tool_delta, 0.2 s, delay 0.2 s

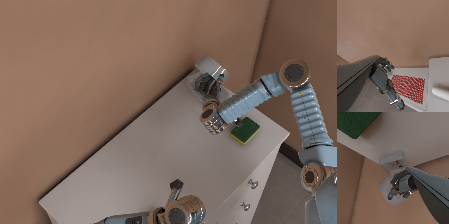R 202 1384 1117, 47 -34 82, -38 76 53, 3, tips 17 75 125, 25 94 126, 6 94 126, -11 90 121, -28 95 106. L -109 1178 441, 0 100 0, 100 0 4, 108, tips 16 -23 126, 25 -155 127, 6 -155 127, -11 -156 122, -28 -156 103. Camera 1526, 1 82 57, 100 -2 0

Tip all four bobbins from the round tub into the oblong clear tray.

R500500500500500500497t500506498i499495498m500500500r500499500l499499499 L500500500
